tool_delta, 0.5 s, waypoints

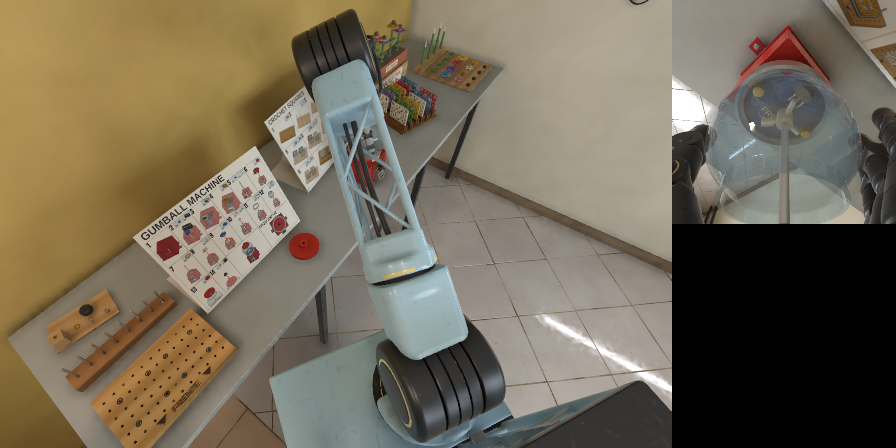R 106 730 957, 25 97 4, -14 0 99, 137, tips 0 -82 176, 30 95 176, 0 79 179, -30 95 177. Base. Camera 919, 0 80 60, 100 0 0

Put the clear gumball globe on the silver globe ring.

R490500461500500500514t500492501i500510495m500509500r500510495 B500500500
